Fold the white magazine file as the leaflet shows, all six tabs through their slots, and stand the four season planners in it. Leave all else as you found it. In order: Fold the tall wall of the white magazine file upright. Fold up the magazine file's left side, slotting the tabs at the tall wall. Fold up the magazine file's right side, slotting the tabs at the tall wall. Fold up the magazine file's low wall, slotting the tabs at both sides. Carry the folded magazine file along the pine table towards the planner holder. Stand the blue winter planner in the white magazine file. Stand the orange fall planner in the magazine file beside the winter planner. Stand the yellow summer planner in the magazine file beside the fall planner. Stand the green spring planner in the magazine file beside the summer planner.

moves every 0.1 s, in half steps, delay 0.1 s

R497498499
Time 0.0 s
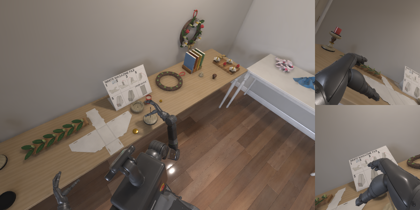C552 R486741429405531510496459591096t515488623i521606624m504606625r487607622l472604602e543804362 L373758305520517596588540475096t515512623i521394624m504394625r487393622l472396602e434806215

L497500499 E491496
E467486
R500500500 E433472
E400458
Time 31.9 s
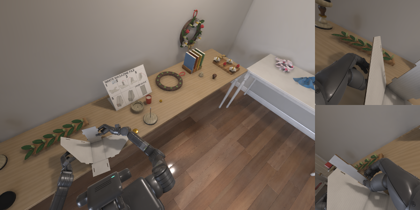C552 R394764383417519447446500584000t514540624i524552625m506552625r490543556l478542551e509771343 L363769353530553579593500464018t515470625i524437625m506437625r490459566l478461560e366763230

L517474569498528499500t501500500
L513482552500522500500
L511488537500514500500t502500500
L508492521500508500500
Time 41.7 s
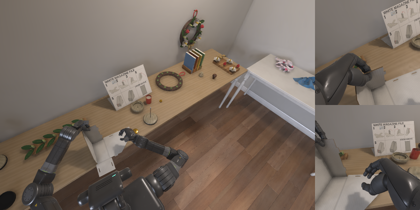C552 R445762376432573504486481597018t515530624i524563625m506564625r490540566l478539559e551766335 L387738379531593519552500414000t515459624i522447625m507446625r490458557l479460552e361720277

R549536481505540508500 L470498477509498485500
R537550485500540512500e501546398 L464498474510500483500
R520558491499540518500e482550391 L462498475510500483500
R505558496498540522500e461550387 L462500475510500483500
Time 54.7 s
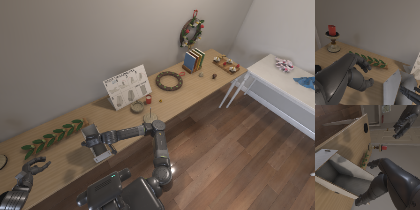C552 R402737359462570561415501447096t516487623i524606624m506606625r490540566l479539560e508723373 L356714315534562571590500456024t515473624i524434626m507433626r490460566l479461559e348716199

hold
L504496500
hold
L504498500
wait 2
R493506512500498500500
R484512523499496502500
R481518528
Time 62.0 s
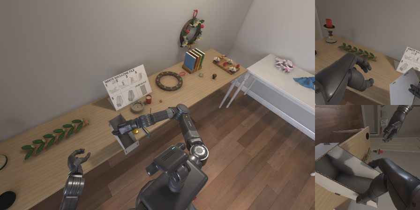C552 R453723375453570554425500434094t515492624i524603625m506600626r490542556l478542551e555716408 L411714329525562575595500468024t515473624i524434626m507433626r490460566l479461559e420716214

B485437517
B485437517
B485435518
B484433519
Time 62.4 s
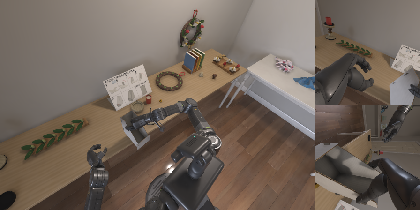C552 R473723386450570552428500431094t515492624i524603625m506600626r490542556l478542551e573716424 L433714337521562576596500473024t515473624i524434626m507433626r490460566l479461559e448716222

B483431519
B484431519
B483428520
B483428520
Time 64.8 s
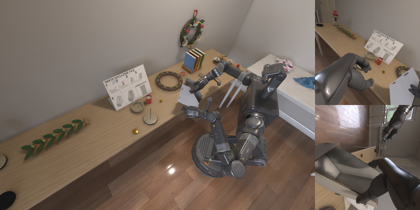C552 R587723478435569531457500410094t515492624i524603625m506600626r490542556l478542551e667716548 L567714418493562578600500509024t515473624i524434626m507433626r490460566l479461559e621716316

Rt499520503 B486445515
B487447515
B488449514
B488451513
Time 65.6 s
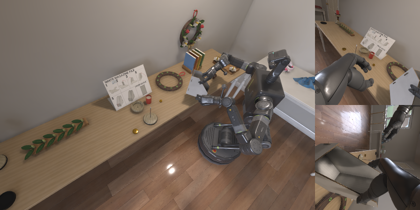C552 R608723504433570526464500407094t514492624i524603625m506600626r490542556l478542551e681716578 L592714443487562578599500516024t515473624i524434626m507433626r490460566l479461559e652716343

B492466510
B493469508
B493472507
Rt501520503 B494476507
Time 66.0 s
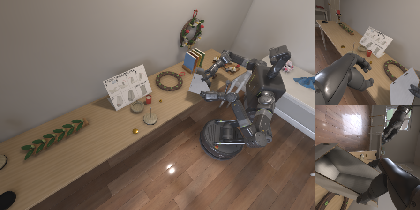C552 R615723514432570524467500406094t514492624i524603625m506600626r490542556l478542551e685716590 L601714452485562577598500519024t515473624i524434626m507433626r490460566l479461559e664716354

B495479506
B495482505
B496485504
B497489503
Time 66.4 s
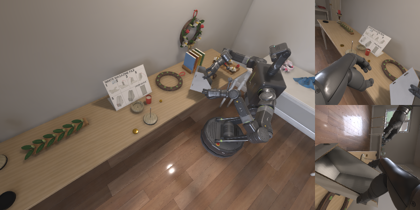C552 R619723521432570522469500405094t514492624i524603625m506600626r490542556l478542551e689716599 L607714459483562577598500521024t515473624i524434626m507433626r490460566l479461559e672716362

B498492502
hold
hold
Rt502519503
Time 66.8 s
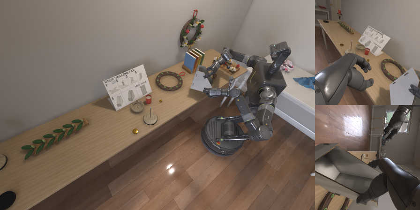C552 R621723523432570522469500405094t514492624i524603625m506600626r490542556l478542551e689716600 L609714461483562577598500522024t515473624i524434626m507433626r490460566l479461559e674716364

hold
hold
hold
R502500510500510500500
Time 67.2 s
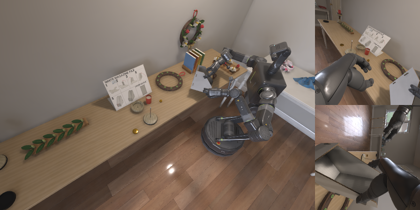C552 R620723522432570522469500405094t515492624i524603625m506600626r490542556l478542551e689716600 L608714460483562577598500522024t515473624i524434626m507433626r490460566l479461559e673716364

R500504517498520501500
R498508524497528499500
R498514529497532499500
R497516531499536498500
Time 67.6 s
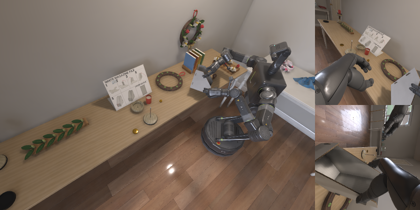C552 R620725526436570531456499410094t515492624i523603625m506600626r490542556l478542551e689716600 L608714460483562577598500522024t515473624i524434626m507433626r490460566l479461559e673716364

R497518531499536498500
R497522531497538499500
R497532531497536499500t499519503i499488503
R498542529497534499500
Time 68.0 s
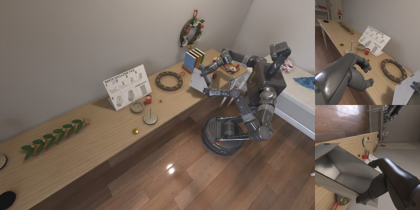C552 R619730533447572545434499425094t515492624i523603625m506600626r490542556l478542551e687719598 L608714460483562577598500522024t515473624i524434626m507433626r490460566l479461559e673716364

R497550527500530500500
R499550520500522500500
R500540511500512500500
R502528506
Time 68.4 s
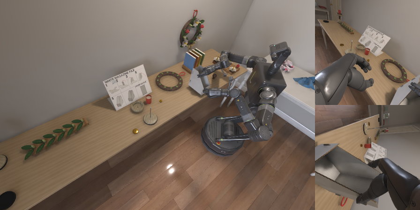C552 R619738537456572553422499437094t514492624i524603625m506600626r490542556l478542551e687723597 L608714460483562577598500522024t515473624i524434626m507433626r490460566l479461559e673716364

R503520503500502500500
R503516501
R503514501
hold
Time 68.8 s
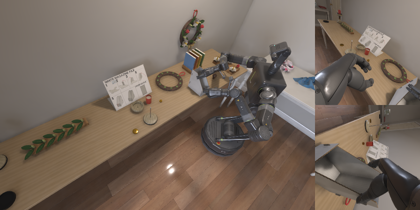C552 R619744538458572555420499439094t514492624i524603625m506600626r490542556l478542551e688726596 L608714460483562577598500522024t515473624i524434626m507433626r490460566l479461559e673716364

hold
R501502502
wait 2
Rt501510502i500494502m501495501
R501500504t501500500i500499500m500499500
Rt500499500i500501500m500501500
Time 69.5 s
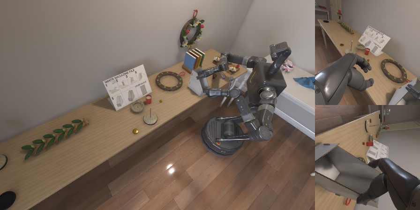C552 R619744538457572554420499439096t513491624i523605625m505600626r490542556l478542551e688726596 L608714460483562577598500522024t515473624i524434626m507433626r490460566l479461559e673716364

R501498502t500499500m500502500
R506494498t500501501i500501500m500503500
R508486493t500501500m500504500
R516472486i500501500
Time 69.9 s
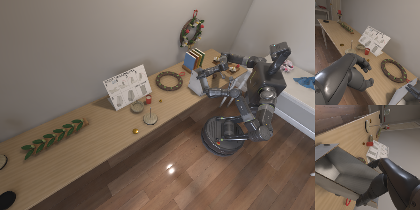C552 R619744537457572554421499439096t514488623i523605624m505602626r490542556l478542551e688726596 L608714460483562577598500522024t515473624i524434626m507433626r490460566l479461559e673716364

R520456480t500498500e480472486
R523440475m500501500r500499502l500499501
R521434477t501499500m500501500r500499504l501498503
R514454486t501501500m501502499l501498506
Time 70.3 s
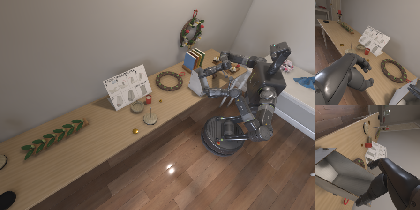C552 R622735533457572554421499439096t514487623i523605625m505605626r490542557l478541552e683720593 L608714460483562577598500522024t515473624i524434626m507433626r490460566l479461559e674716364

Ri501501499r500499506l500499504
Rl500500502
Rr500499505l500500502
Rr500500502
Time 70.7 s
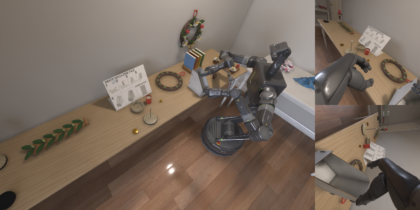C552 R623731532458572554421499439096t515488623i523602625m506606625r490541563l478540556e682719592 L608714461483562577598500522024t515473624i524434626m507433626r490460566l479461559e673716364

Rr500500502
Rl500500502
Rr500500501
Rl501500501
Rl501499501
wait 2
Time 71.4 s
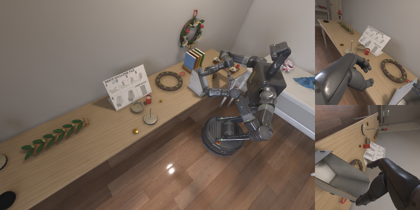C552 R623731532458572554421499439096t515488623i523602625m506606625r490540566l479539560e682719592 L608714460483562577598500522024t515473624i524434626m507433626r490460566l479461559e673716364

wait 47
R500494517t500506502i500501500m500498500
R496492536t500513502i500495500m500492500
R493490556t500517501i500490500m500488500
R492490569t500513500i500490499m500488500
R489486579501500502500t500510499i500490499m500488500
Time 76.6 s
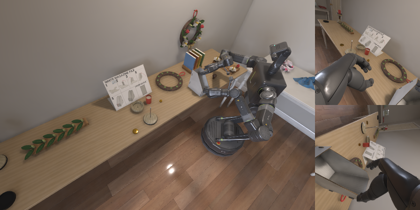C552 R622730539457572554421499439079t515502625i523594626m506597625r490540566l479539560e688718599 L608714460483562577598500522024t515473624i524434626m507433626r490460566l479461559e673716364

R488486583t500511500i500489500m500488500
R487486584503502501500t500515500i500487500m500488500
R487488584t500514500i500487500m500488500
R487486584t500510500i500488500m500488500e551488539
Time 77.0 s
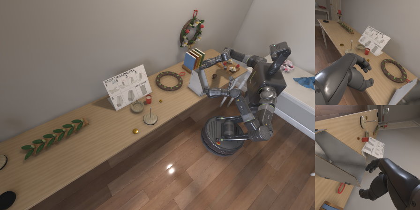C552 R620727554457572555420499440055t515513624i523583625m506584625r490540566l479539560e696718606 L608714461483562577598500522024t515473624i524434626m507433626r490460566l479461559e674716364

R487486586t500509500i500488500m500488500
R488486583501500502500t500500501i501500500m500495500
R487486584t501509498i500495499m500495499r500500499l500500499
R487486584t500499500i500498500m500498500r499500500l500500499
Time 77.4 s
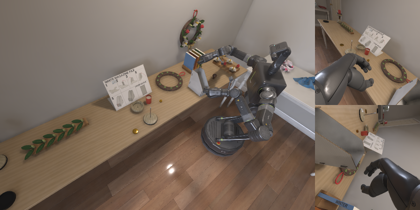C552 R616725573457571556420499440032t515524625i524571625m506571625r490540566l479539560e708716613 L608714461483562577598500522024t515473624i524434626m507433626r490460566l479461559e673716364

R487486584503502501500t501506499i500497500m500497500
R487486584t502519494i499491498m500490497r500500498l500501498
R486486582t500499500i500500501m500499500r500500501l500500501
R487490584t501511497i499493499m500494498r500500499l500500499
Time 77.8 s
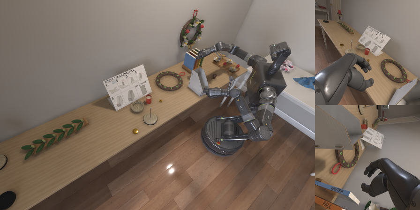C552 R614722588457570557420500440020t516531623i523567625m506567625r490540565l479539559e713715616 L608714461483562577598500522024t515473624i524434626m507433626r490460566l479461559e673716364

R486496582t499489503i501503501m500503502r500500502l500500501
R486512576503500501500r500500501
R484528566
R486540548
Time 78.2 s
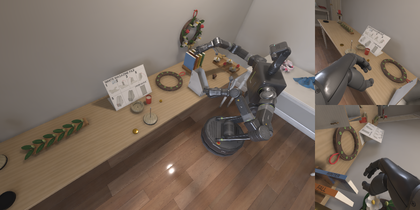C552 R611722605457570557420500440019t516531623i524565625m506565625r490540566l478539559e717715618 L608714461483562577598500522024t515473624i524434626m507433626r490460566l479461559e673716364

R488542532
R494536517
R495526510
R499514503e503498501
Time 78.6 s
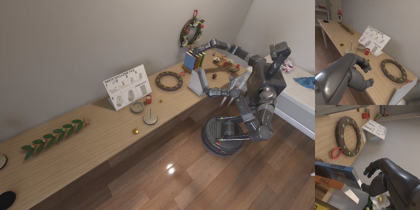C552 R608731613457570558420500440024t515527624i524566625m506566625r490540566l478539559e719718618 L608714461483562577598500522024t515473624i524434626m507433626r490460566l479461559e673716364

hold
R502496499
hold
hold
hold
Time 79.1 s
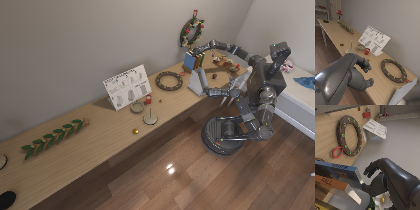C552 R607733613457569558420500441024t515527624i524566625m506566625r490540566l478539559e719717618 L608714461483562577598500522024t515473624i524434626m507433626r490460566l479461559e673716364

hold
R501498497
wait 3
R492506512t500499500i500501500m500501500
R482518522
R482528522
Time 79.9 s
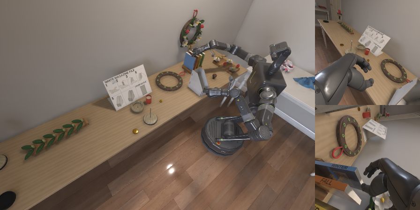C552 R606733614457569558420500441025t515527624i524567625m506567625r490540566l478539559e718718617 L608714461483562577598500522024t515473624i524434626m507433626r490460566l479461559e673716364

R490530512
R496526508
R498520505
R501512502
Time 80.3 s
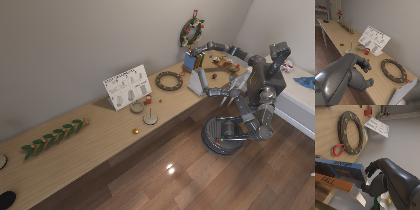C552 R604739617457570558420500440025t515527624i524567625m506567625r490540566l478539559e717720617 L608714461483562577598500522024t515473624i524434626m507433626r490460566l479461559e673716364

hold
R502498499
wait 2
R503500501t500505500i500495500m500494500
Rt500510500i500489500m500489500
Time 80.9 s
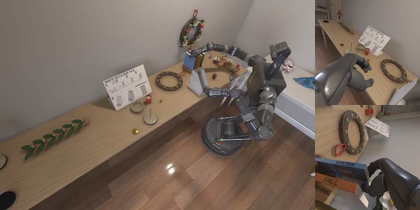C552 R604741617457569558420500440024t515527624i524567625m506566625r490540566l478539559e718720617 L608714461483562577598500522024t515473624i524434626m507433626r490460566l479461559e673716364

R503502501t500505499i499498499m500498499
Rt502518494i498492497m499492496r500500498l501500498
Rt504532485i497487494m499486492r500500497
Rt505538480i497480492m499480490l501500497
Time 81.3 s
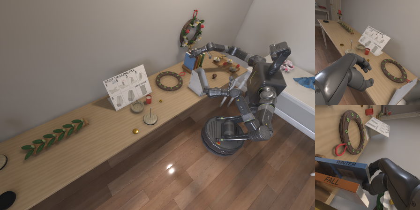C552 R604742617457569558420500440012t515535623i523561624m506561624r490540565l479539558e718720617 L608714461483562577598500522024t515473624i524434626m507433626r490460566l479461559e673716364

Rt505536481r500500497
R503492497i497480492r500500497l501500498
R503474497i497481492l501501498
R505448496t505537480r500500497l500501498
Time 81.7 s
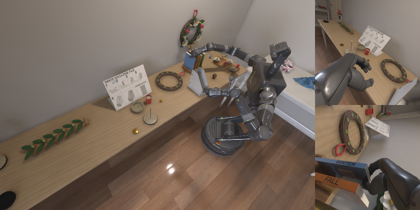C552 R604741617457570558420500441009t516535623i522560624m510560624r490540562l479539556e718720617 L608714461483562577598500522024t515473624i524434626m507433626r490460566l479461559e673716364

R504414494l500500498
R507396491m495481490r500501497l500500498
R510386488
R513384484
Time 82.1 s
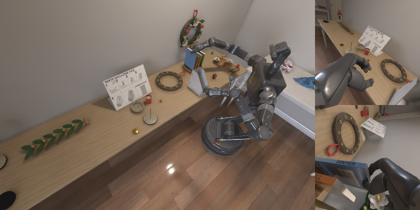C552 R605722616457570558420500440009t516535623i522560624m510560624r490541558l479540553e715714617 L608714461483562577598500522024t515473624i524434626m507433626r490460566l479461559e674716364

R519390476r500501498l500501498
R527396464e490454497
R539404449
R547414438r499501499l500501499
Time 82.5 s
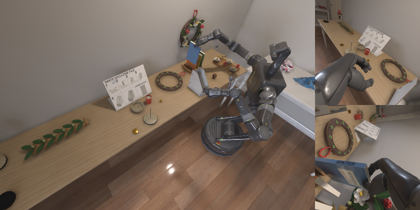C552 R610701609457569558420500440009t516535623i522560624m510560624r490541557l478541551e712705616 L608714461483562577598500522024t515473624i524434626m507433626r490460566l479461559e674716364

R554430428
R557442423
R560450420
R561452417
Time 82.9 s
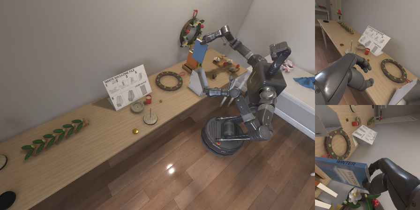C552 R621689594457569558420500440009t516535623i522560624m510560624r490542556l478542551e711699616 L608714461483562577598500522024t515473624i524434626m507433626r490460566l479461559e674716364

R562452415
R560452414t504537480i499482493r500501500
R552458410
R543462403e464454471
